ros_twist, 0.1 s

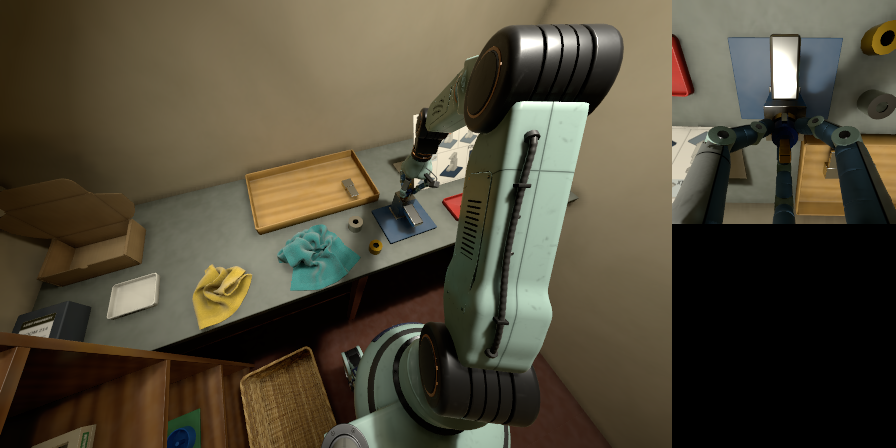R 473 -217 957, 0 -1 -100, 45 89 0, 27, tips 0 -21 146, 20 11 146, -18 11 147. Base. Head -18 56. Camera 38 188 1544, 53 -17 -83, -31 -95 0

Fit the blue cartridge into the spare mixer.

twist: {linear: {x: 0.000, y: -0.001, z: 0.004}, angular: {x: 0.00, y: 0.00, z: 0.00}}
gripper: {position: 0.043}
thumb: {thumb_x: 0.000, thumb_y: -0.079, thumb_z: 0.003}
index: {index_x: 0.069, index_y: 0.036, index_z: 0.002}
middle: {middle_x: -0.069, middle_y: 0.036, middle_z: 0.003}
cmd_vel: {linear: {x: 0.000, y: 0.000}, angular: {z: 0.00}}
head: {pan: 0.00, tilt: 0.00}
